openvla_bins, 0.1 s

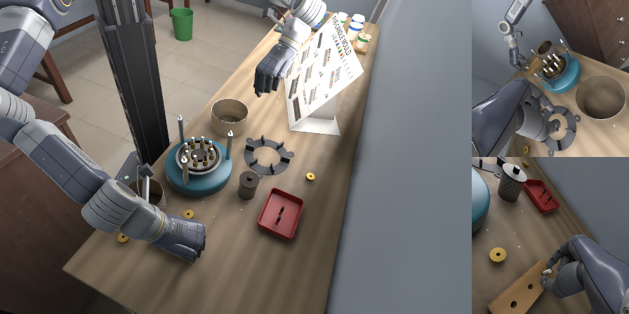R -112 206 601, -10 63 77, 99 6 8, 8, tips 15 30 124, 15 63 125, 7 43 74, -9 40 66, -21 39 60. L 80 -197 765, -10 63 77, 65 -54 53, 7, tips 15 -31 125, 15 -62 125, 7 -43 74, -10 -41 66, -22 -39 59. Base. Camera 649, 10 -63 -77

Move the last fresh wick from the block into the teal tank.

128 128 128 128 128 128 7 128 129 128 128 128 128 128 128 128 128 128 128 128 128 128 128 128 128 128 128 128 20 128 128 128 128 128 128 128 128 128 128 128 128 128 128 128 128 128 128
